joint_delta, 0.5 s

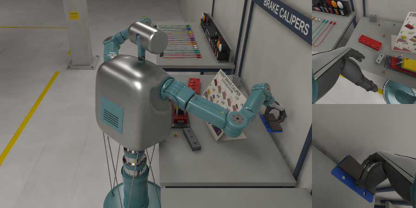R joints 35 72 -16 96 44 -81 54, 496 -570 191, 1 -1 -100, 70 -71 2, 47, tips 15 16 125, 24 78 125, 6 78 125. L joints 93 57 -61 81 98 -96 38, 510 311 315, -44 -42 -80, -88 3 47, 93, tips 15 7 124, 24 -101 125, 6 -100 125. Torso joints 301. Base. Camera -858 -985 1074, 62 58 -53, 69 -72 1

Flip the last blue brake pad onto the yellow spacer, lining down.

R815440465443483271358485t502530493i499486498m500486496 L462411501378656409665500t500500500i500500500m500500500 B500500500
